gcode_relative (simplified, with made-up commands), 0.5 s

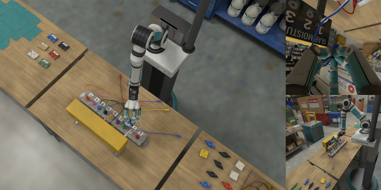R 530 178 271, 66 46 -60, -10 84 54, 7, tips 0 -12 145, 10 -4 143, 7 8 144, -5 10 145, -11 -6 145. Base. Camera 1022 525 1965, -37 -22 -90, -61 79 6

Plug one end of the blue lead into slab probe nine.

G91 G1 X21.3 Y-119.3 Z-18.8 A-6.6 B-2.7 C-8.5 S0.0
